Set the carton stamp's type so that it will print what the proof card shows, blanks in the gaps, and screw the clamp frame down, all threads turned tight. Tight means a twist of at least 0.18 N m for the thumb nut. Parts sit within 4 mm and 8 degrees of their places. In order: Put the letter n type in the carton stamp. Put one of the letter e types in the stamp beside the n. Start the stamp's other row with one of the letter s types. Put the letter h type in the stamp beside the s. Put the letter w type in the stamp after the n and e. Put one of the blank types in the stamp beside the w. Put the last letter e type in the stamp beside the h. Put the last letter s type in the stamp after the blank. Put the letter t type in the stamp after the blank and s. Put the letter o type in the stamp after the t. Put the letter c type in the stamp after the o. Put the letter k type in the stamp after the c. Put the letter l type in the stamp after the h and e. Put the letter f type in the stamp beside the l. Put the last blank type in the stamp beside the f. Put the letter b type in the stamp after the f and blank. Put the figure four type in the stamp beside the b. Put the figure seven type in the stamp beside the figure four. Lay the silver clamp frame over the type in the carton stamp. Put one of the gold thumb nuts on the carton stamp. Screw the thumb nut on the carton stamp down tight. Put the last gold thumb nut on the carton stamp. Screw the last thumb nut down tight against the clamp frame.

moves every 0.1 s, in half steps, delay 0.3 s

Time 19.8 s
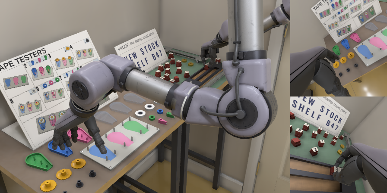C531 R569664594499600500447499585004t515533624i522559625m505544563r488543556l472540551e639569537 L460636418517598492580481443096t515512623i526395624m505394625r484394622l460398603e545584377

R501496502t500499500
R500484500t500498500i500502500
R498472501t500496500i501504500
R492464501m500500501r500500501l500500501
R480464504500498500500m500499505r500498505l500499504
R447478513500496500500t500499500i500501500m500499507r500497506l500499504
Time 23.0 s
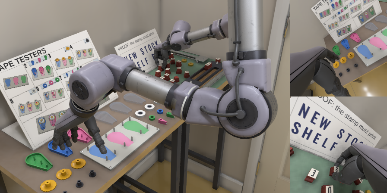C531 R516670608498600502439497579005t515532625i522561626m505543574r489540566l473537559e589589540 L460636418517598492580481443096t515512623i526395624m505394625r484394622l460398603e545584377

R537428491501500502500m500500497r500500497
R570452482502502504500m500500497l500500498
R601482473502504506500m500500497r500500497l500500498
R616498467505504507500
R618502466505502507500t503510497m500500497r500501497l500501498
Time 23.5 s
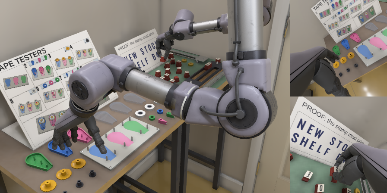C531 R520656607497600502439496579003t514534624i522560625m505543570r489540561l473537555e601587541 L460636418517598492580481443096t515512623i526395624m505394625r484394622l460398603e545584377

R624502466505502507500
R623502469503504507500m500500497
R615502470502504506500m500501498r500501499l500501499
R603504472502502506500
R589510474502502506500
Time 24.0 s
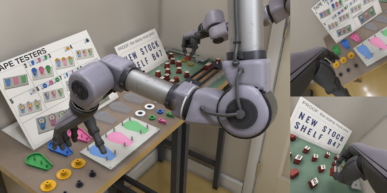C531 R551653599492599507442489581003t515534624i522560625m505543565r488541557l473538552e633573539 L460636418517598492580481443096t515512623i526395624m505394625r484394622l460398603e545584377

R570520480m500501499r500501499l500501499
R538530488499500503500
R514534497
R502524499
hold
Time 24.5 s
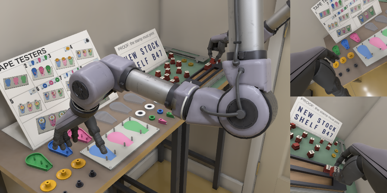C531 R577655591488599511445484582003t515534624i522560625m505544563r488542556l472539551e649556543 L460636418517598492580481443096t515512623i526395624m505394625r484394622l460398603e545584377

hold
hold
R500500500
R503502503
R505504507502502499500
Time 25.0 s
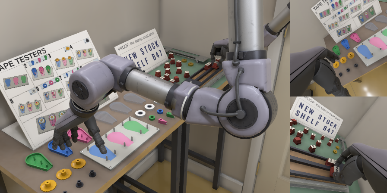C531 R578660591487599510445484582004t515534624i522560625m505545563r488543556l472540551e647558543 L460636418517598492580481443096t515512623i526395624m505394625r484394622l460398603e545584377

R505504507503504501500
R504506500
R503508501498500496500
R497508503492500490500
R494506507490500487500
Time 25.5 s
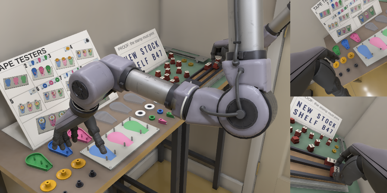C531 R579661592487598511447483583004t515534624i522560625m505545563r488543556l472540551e647558543 L460636418517598492580481443096t515512623i526395624m505394625r484394622l460398603e545584377

R496506506491500489500
R497510503494500490500
R498510501497500493500
R498508501498500496500
hold
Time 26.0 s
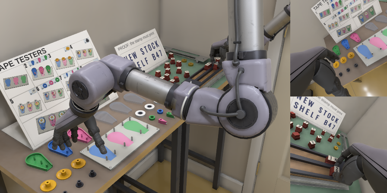C531 R579663593495600504446494584004t515534624i522559625m505545563r488543556l472540551e646561540 L460636418517598492580481443096t515512623i526395624m505394625r484394622l460398603e545584377

hold
R500502500
hold
Rt502507498i500494498
R501500502t500501500i500499500
R503500503t500499500i500501500
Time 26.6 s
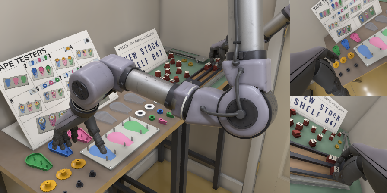C531 R579664593497600503445496584004t515533624i522559625m505545563r488543556l472540551e644563539 L460636418517598492580481443096t515512623i526395624m505394625r484394622l460398603e545584377

hold
R501500502t500499500i500501500
Ri500501500
R500494500t500496500i500504500
R500480500t500496500
R497468503500504500500m500499502r500499502l500499502
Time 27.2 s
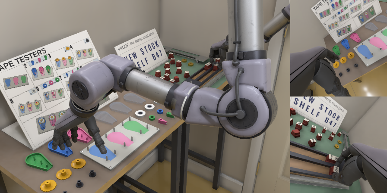C531 R579664593498600503445496584007t515531624i522561625m505545563r488543556l472540551e644563539 L460636418517598492580481443096t515512623i526395624m505394625r484394622l460398603e545584377

R490462506500514500500m500499506r500499505l500499504
R474466515500530500500i500501500r500499505l501498505
R452482531500558500500t500499500i500501500m500500506r500499506l500498505
R434498540500580500500i500501500m500500506r500499505l500499504
R422502541500592500500r500499504l500500503
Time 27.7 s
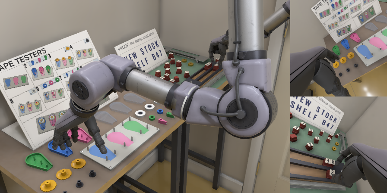C531 R578658594497600503450496586012t515527624i522565625m505544565r488542558l473539553e647560541 L460636418517598492580481443096t515512623i526395624m505394625r484394622l460398603e545584377

R419500544499596498500m500500503
R420500546499596498500
R418500547499596498500r500500501
R418502547501596497500
R423510545501588497500
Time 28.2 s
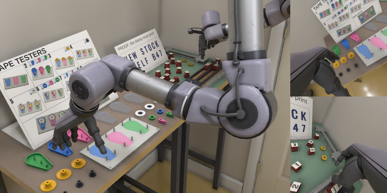C531 R561655604499600503520497598014t515526624i522566625m505544574r489540565l473538559e622581537 L460636418517598491580481443096t515512623i526395624m505394625r484394622l460398603e545584377

R437532535499572498500
R455546523499552498500
R480542508502524499500
R494532502502508499500
R500516500
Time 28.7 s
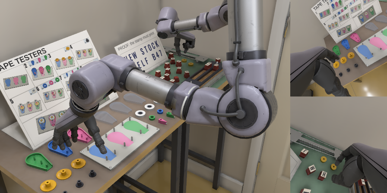C531 R541659616501600502586498551014t515526624i522566625m505544574r489540566l473538559e574586547 L460636418517598491580481443096t515512623i526395624m505394625r484394622l460398603e546584377

hold
hold
hold
R503516501t500503500i500498500
R505528502t500505500i499496500
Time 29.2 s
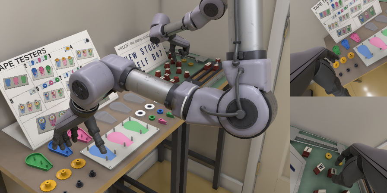C531 R538666618502600502591497541014t515526624i522566625m505544574r489540566l473538559e562583550 L460636418517598492580481443096t515512623i526395624m505394625r484394622l460398603e545584377

R503520501t500505500
Rt500505500i499496500
Rt500504500i499496500
Rt500502500i499496500
Rt501503499i500498499
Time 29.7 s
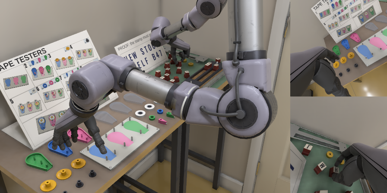C531 R539670618502600502591497541008t515530624i522563625m505544574r489540566l473538559e559582551 L460636418517598492580481443096t515512623i526395624m505394625r484394622l460398603e545584377

R500498500t501508498i499494498m500500498r500500498l500500499
R501476502t501512496i499491496m500500497r500500497l500500497
R502452499500498500500i499490496m500500497r500500497
R512434493502484499500t502511497i499489497m500500497r500500497l500500498
R525428481501466497500i499489497m500500497r500500497l500500498
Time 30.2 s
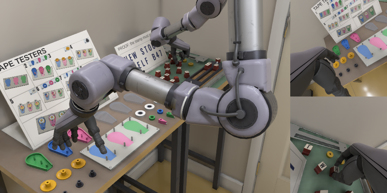C531 R539670618502600502591497541004t515533624i522561625m505544574r489540566l473538559e559582551 L460636418517598492580481443096t515512623i526395624m505394625r484394622l460398603e545584377

R546450464503442497500m500500497r500500497l500500498
R562478451506422498500m500500497r500500497l500500498
R571496441506410498500
R572498440508404499500t503511497m500500497r500501497l500501498
R571498442509404501500
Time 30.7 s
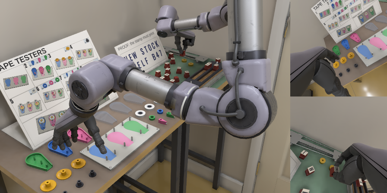C531 R544654614503600504577495563003t514534624i522559625m505544568r489540560l473538555e584588543 L460636418517598492580481443096t515512623i526395624m505394625r484394622l460398603e545584377

R570500445508404503500m500500497l500501498
R568500446506406504500m500501498r500501499
R565498447507412506500
R553508454504426505500r500501499l500501499
R539520464500444504500
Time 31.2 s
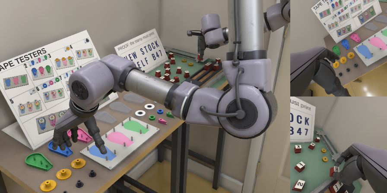C531 R563654598497599512500488599003t514534624i522560625m505544564r488541557l473539552e630577530 L460636418517598492580481443096t515512623i526395624m505394625r484394622l460398603e545584377

R521530478497468503500
R511534491
R503524497
R500508500
hold
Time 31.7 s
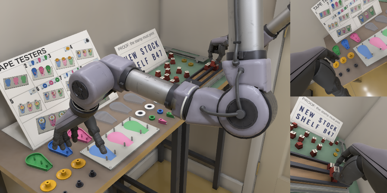C531 R575657588487599512446483582003t514534624i522560625m505545563r488543556l472540551e648559539 L460636418517598492580481443096t515512623i526395624m505394625r484394622l460398603e545584377

hold
hold
R503502503496504502500
R505504507495510504500
R504506505
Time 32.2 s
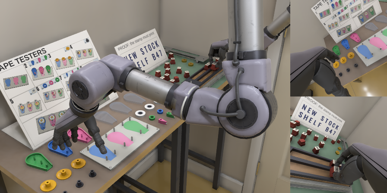C531 R575660588487599510445484582003t514534624i522560625m505545563r488543556l472540551e647560539 L460636418517598492580481443096t515512623i526395624m505394625r484394622l460398603e545584377

R502508499
R500508500495502493500
R495506504490502487500
R494506507490500487500
R498508505493498488500
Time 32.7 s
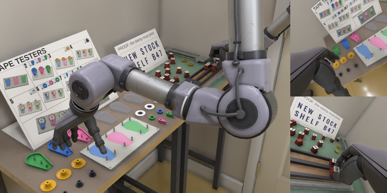C531 R576661589486599509449486585003t514534624i522560625m505545563r488543556l472540551e647561539 L460636418517598492580481443096t515512623i526395624m505394625r484394622l460398603e545584377

R499510503494498492500
R498510501
hold
R500500500
hold
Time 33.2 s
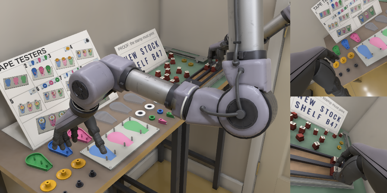C531 R576664589496600500448498585003t514534624i522559625m505545563r488543556l472540551e644565535 L460636418517598492580481443096t515512623i526395624m505394625r484394622l460398603e545584377

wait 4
Rt503511497i499490496
R502500499t502505499i500495499
R503498501t499500500i500501500
Rt500499500
hold
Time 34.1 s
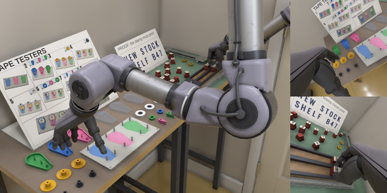C531 R576664589496600501448497586004t514534624i522559625m505545563r488543556l472540551e644565535 L460636418517598492580481443096t515512623i526395624m505394625r484394622l460398603e545584377

Rt500499500i500501500
R500498500
R500486500t500495500i500505500m500500501r500500501l500500501
R499470503t501495500i501505500m500499505r500499505l500499504
R492458508m500498507r500497506l500499504
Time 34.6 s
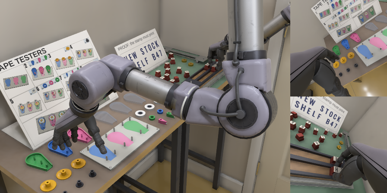C531 R576663589496600501448497585007t514531625i522561626m505545563r488543556l472540551e644565535 L460636418517598492580481443096t515512623i526395624m505394625r484394622l460398603e545584377

R483456516m500499507r500498507l500499505
R462470533501502497500m500500506r500499505l500499504
R443488552503500497500r500500504l500499504
R438496554503500497500
R449500545m500500501
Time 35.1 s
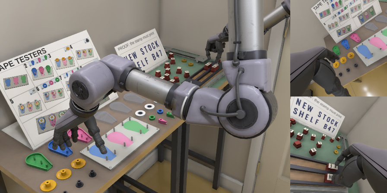C531 R573654592496600501448498586014t515526625i522567626m505543571r489540563l473538556e647559540 L460636418517598492580481443096t515512623i526395624m505394625r484394622l460398603e545584377

R468502528
R483504516502500499500
R494504507
R498502501
hold
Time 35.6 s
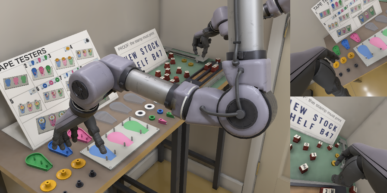C531 R561654604498600502449498586014t515526625i522567626m505543574r489540566l473538559e637567545 L460636418517598492580481443096t515512623i526395624m505394625r484394622l460398603e545584377

hold
B499498504
B496492513
B494487520
B494489517
hold
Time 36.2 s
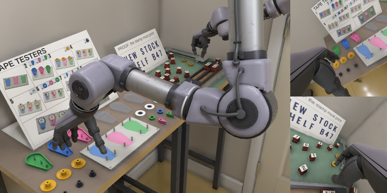C531 R560654604498600502448497586014t515526625i522567626m505543574r489540566l473538559e636569546 L460636417517598492580481443096t515512623i526395624m505394625r484394622l460398603e546584377

hold
hold
hold
hold
hold
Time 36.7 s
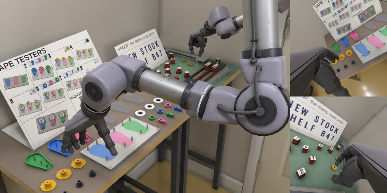C531 R557654606498600502445497583014t515526625i522567626m505543574r489540566l473538559e636569551 L466636415518598492583481447096t515512623i526395624m505394625r484394622l460398603e553584379

R484500513500516500500
R465500530502534499500
R439500547503554497500
R425500559503570497500
R418504564503576497500
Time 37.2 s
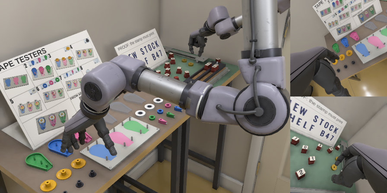C531 R556654607498600503449497586014t515526625i522567626m505543574r489540566l473538559e634570551 L466636416518598492582481447096t515512623i526395624m505394625r484394622l460398603e553584379

R425510559502572495500
R440530544500554496500
R461550527501534497500
R485550511501518497500
R494536502
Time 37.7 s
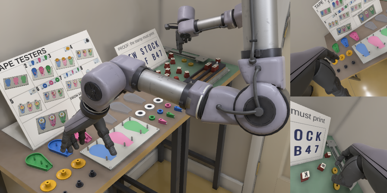C531 R538656623503600503508496600014t515526625i522567626m505543574r489540566l473538559e599586550 L466636416518598492583481447096t515512623i526395624m505394625r484394622l460398603e553584379

R500518500
hold
hold
hold
R498516501t500503500i500498500
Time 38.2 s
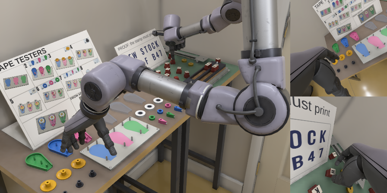C531 R532666627505600503524496597014t515526625i522567626m505543574r489540566l473538559e581587550 L466636416518598492583481447096t515512623i526395624m505394625r484394622l460398603e553584379

R496530502t500506500i499495500
R496520500t500506500i499495500
R500506500t500506500i499494500
Rt500505500i499494500
Rt501503499i500497499
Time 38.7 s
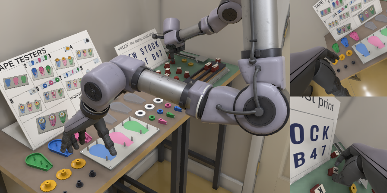C531 R532670627505600503524496597008t515530625i522563626m505543574r489540566l473538559e578587550 L466636416518598492583481447096t515512623i526395624m505394625r484394622l460398603e553584379

R500500500500498500500t501508497i499494497m500500498r500500499l500500499
R500498500t502512496i499490496m500500497r500500497l500500497
R500476500i499489496m500500497
R500456500500498500500t502511497i499488496m500500497r500500497l500500498
R506458498500478500500m500500497r500500497l500500498
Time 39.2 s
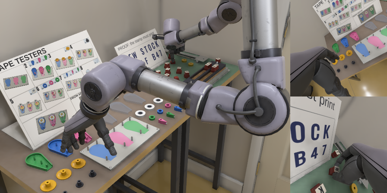C531 R532670627505600503523496597004t514533624i522561626m505543573r489540565l473538559e578587550 L466636416518598492582481447096t515512623i526395624m505394625r484394622l460398603e553584379

R507468495500454500500i499489496m500500497r500500497l500500498
R512478493500430500500m500500497r500500497l500500498
R511488491500412500500
R512496488498406501500m500500497r500501497l500501498
R512500488499406503500
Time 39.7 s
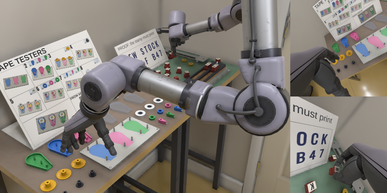C531 R533661626504600504499496600004t514533624i522560625m505543568r489540560l473538555e589587550 L466636416518598492582481447096t515512623i526395624m505394625r484394622l460398603e553584379

R511504491499412503500
R510508494501424502500t502512496m500501498r500501499l500501499
R507520495501440502500
R505536496498460501500
R501542497498476501500t503511497m500501499r500501499l500501499
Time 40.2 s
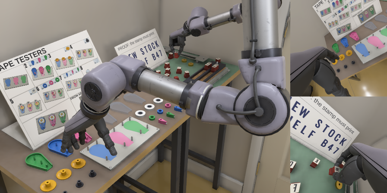C531 R536661623500600506424496565004t514533624i522560625m505543564r488541557l473539552e611580557 L466636416518598492582481447096t515512623i526395624m505394625r484394622l460398603e553584379

R500536500
R500524500
hold
hold
hold
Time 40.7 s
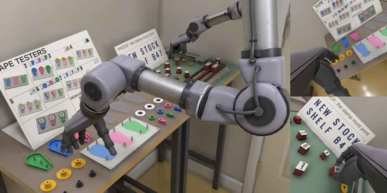C531 R537670622498600506410496543004t514533624i522560625m505545562r488543555l472540551e608579561 L466636416518598492582481447096t515512623i526395624m505394625r484394622l460398603e553584379

Rt501505499i499495499
R500498500t500499500i500501500
hold
hold
Rt500499500i500501500
R500498500
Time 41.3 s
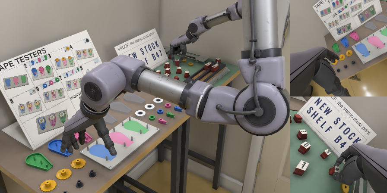C531 R537670622498600506410496543006t514532624i522561626m505545562r488543555l472540551e607579560 L466636416518598492583481447096t515512623i526395624m505394625r484394622l460398603e553584379

R500488500t500495500i500505500m500500501r500500501l500500501
R500478500500504500500t501495500m500499505r500499505l500499504
R503478501498520501500t501497500i500503500m500498507r500499506l500499504
R502484499498538501500t501499500m500498508r500499505l500499505
R501492497498552501500m500500506r500499505l500499504
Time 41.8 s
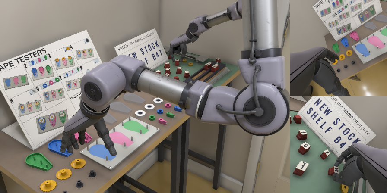C531 R537669622498600506410496543010t514530624i522564626m505545563r488543556l472540551e608579561 L466636416518598492582481447096t515512623i526395624m505394625r484394622l460398603e553584379

R499496498498564501500m500500504r500499504l500499503
R499500498498572501500r500499503l500499502
R499500498501582502500m500500501
R499500498501590502500
R499502498499592503500
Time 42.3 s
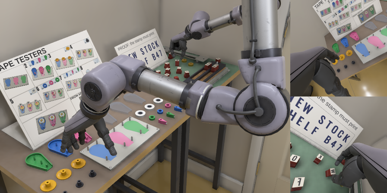C531 R537665622500600504433497574014t515526624i522566626m505543573r489541564l473538558e609581555 L466636416518598492582481447096t515512623i526395624m505394625r484394622l460398603e553584379

R500500500499588503500
R501502497500578500500
R501504497500564500500
R498508496500544500500
R500508500499524498500
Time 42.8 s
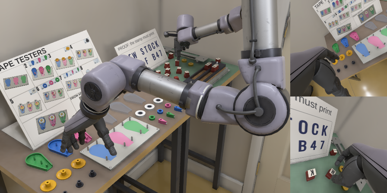C531 R537665622499600503508497600014t515526624i522566626m505543574r489540566l473538559e596587548 L466636416518598492583481447096t515512623i526395624m505394625r484394622l460398603e553584379

R500504500499510498500
hold
hold
R500516500t500503500i500497500
R499530503t500505500i499495500
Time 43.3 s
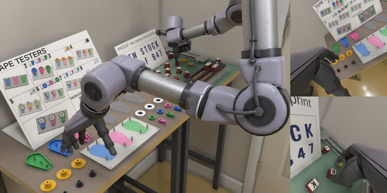C531 R537666622500600503543497590014t515526624i522566626m505543574r489540566l473538559e585588548 L466636416518598492583481447096t515512623i526395624m505394625r484394622l460398603e553584379

R498522501t500505500i499495500
Rt500505500i499495500
Rt500504500i499495500
Rt500501500i500498500
Rt501505498i500495498
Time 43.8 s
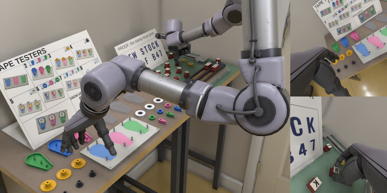C531 R537670622500600503543497590007t515531624i522562626m505543574r489540566l473538559e582588548 L466636416518598492583481447096t515512623i526395624m505394625r484394622l460398603e553584379

R500496500t501509497i499491496m500500497r500500497l500500498
R500478500t501512496i499489495
R502454499i499490496m500500497r500500497l500500497
R510434492497492499500t502511497i499490497m500500497r500500497
R519426479496480500500m500500497l500500498
